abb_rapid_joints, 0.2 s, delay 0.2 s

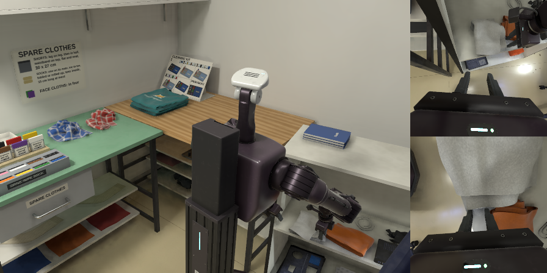R joints 51 23 -78 52 -53 -27 12, 561 -167 456, 16 1 -99, 98 7 16, 27. L joints 79 18 -126 113 -41 -57 -14, 386 10 573, 54 -16 -82, -12 -99 11, 39. Torso joints 529. Base. Camera -848 -666 1661, 65 62 -43, 70 -72 2
T_ROB_R: MoveAbsJ [51.5,22.6,-78.1,52.5,-53.0,-26.8,11.5], vmax, fine, tool0;
T_ROB_R: g_MoveTo 27.0;
T_ROB_L: MoveAbsJ [79.0,17.7,-125.9,113.2,-40.9,-57.3,-14.3], vmax, fine, tool0;
T_ROB_L: g_MoveTo 39.3;
Set_torso [529.4];
Set_base [0.0,0.0,0.0];

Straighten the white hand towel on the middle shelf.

T_ROB_R: MoveAbsJ [52.5,24.7,-77.7,55.9,-56.0,-26.7,11.2], vmax, fine, tool0;
T_ROB_R: g_MoveTo 32.9;
Set_base [0.1,0.0,0.0];
